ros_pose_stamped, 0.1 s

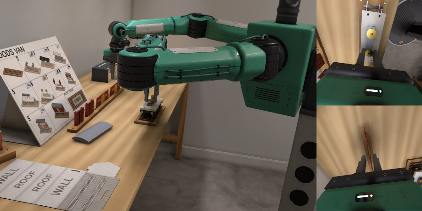R 720 73 86, 0 0 -100, -96 -29 0, 21. L 454 223 77, -1 0 -100, -98 -22 1, 24. Base. Camera -123 1309 463, 42 -85 -32, -88 -47 8
right_pose: {position: {x: 0.7199, y: 0.0728, z: 0.0857}, orientation: {x: 0.804, y: -0.595, z: 0.000, w: 0.002}}
right_gripper: {position: 0.0214}
left_pose: {position: {x: 0.4541, y: 0.2233, z: 0.0775}, orientation: {x: 0.781, y: -0.625, z: -0.002, w: 0.002}}
left_gripper: {position: 0.0241}
base: {forward: 0.0000, left: 0.0000, turn_left: 0.000}

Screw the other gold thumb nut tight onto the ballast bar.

right_pose: {position: {x: 0.7200, y: 0.0732, z: 0.0864}, orientation: {x: 0.804, y: -0.595, z: 0.000, w: 0.002}}
left_pose: {position: {x: 0.4541, y: 0.2241, z: 0.0774}, orientation: {x: 0.615, y: -0.789, z: -0.002, w: 0.002}}
left_gripper: {position: 0.0187}
